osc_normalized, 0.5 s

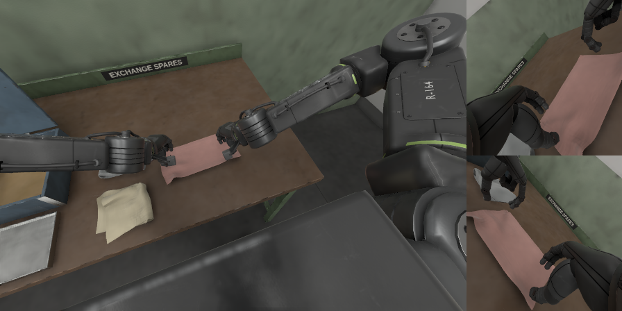R 431 -117 78, 3 1 -100, 96 29 3, 40, tips 13 13 104, 20 66 105, 5 66 105, -8 34 55, -18 33 50. L 458 72 79, 3 0 -100, -95 30 -3, 41, tips 13 -12 104, 20 -66 105, 5 -66 105, -8 -34 55, -18 -33 50. Base. Head -20 58. Camera 118 -24 546, 50 -18 -85, -34 -94 0

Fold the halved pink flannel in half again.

[0.027, 0.045, 0.053, -0.014, 0.022, 0.528, 0.00, 0.000, 0.000, 0.000, 0.000, 0.000, 0.000, 0.000, 0.000, 0.000, 0.000, 0.000, 0.000, 0.000, 0.000, 0.000, 0.160, -0.031, 0.053, 0.010, 0.015, -0.534, -0.02, 0.000, 0.000, 0.000, 0.000, 0.000, 0.000, 0.000, 0.000, 0.000, 0.000, 0.000, 0.000, 0.000, 0.000, 0.000, 0.000, 0.000, 0.000, 0.000, 0.000]
